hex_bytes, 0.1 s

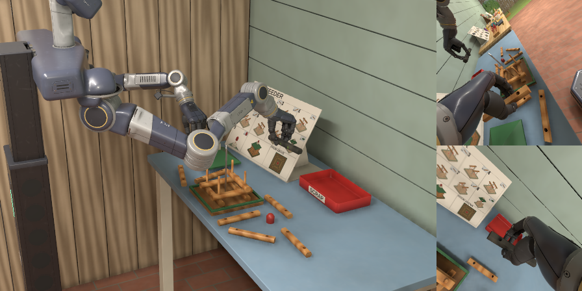R 219 783 1845, 8 100 5, 82 -9 57, 17, tips 15 28 124, 23 60 125, 6 60 125, -10 43 56, -22 42 51. L -87 865 2028, 5 100 -8, -55 10 83, 17, tips 16 -29 124, 23 -61 125, 7 -60 125, -10 -43 56, -22 -42 51. Base. Camera 1021, 0 40 92, 100 -1 0

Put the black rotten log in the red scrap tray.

7C182F8DF8047FF7DDFB1800800800800800800800800800800800800800800800800800800800800800FA9800800800800800800800800800800800800800800800800800800
